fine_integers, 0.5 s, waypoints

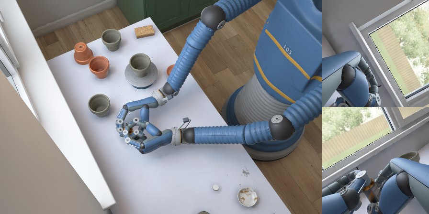R 992 -77 71, 67 61 -42, 72 -68 16, 39, tips 27 39 198, 37 104 200, 7 103 199, -22 99 194. L 992 -75 167, 46 -88 8, -88 -47 0, 0, tips 30 -66 176, 34 -85 178, 11 -70 108, -18 -67 96. Camera 1178 590 1633, -23 -41 -89, -87 49 0
99202,-7652,7126,-21710,-10729,-14801,3919,2666,3866,19764,3680,10405,19957,681,10347,19935,-2177,9890,19369,99232,-7520,16701,14850,-9000,16076,0,2966,-6577,17563,3357,-8544,17768,1127,-7040,10774,-1837,-6657,9578

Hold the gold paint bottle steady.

99207,-7630,7133,-21704,-10738,-14817,2469,2768,4893,19567,3664,9673,19767,693,10015,19839,-2181,9928,19373,99232,-7529,16698,14850,-8999,16076,47,2976,-6692,17540,3363,-8390,17712,1126,-7044,10837,-1838,-6655,9635
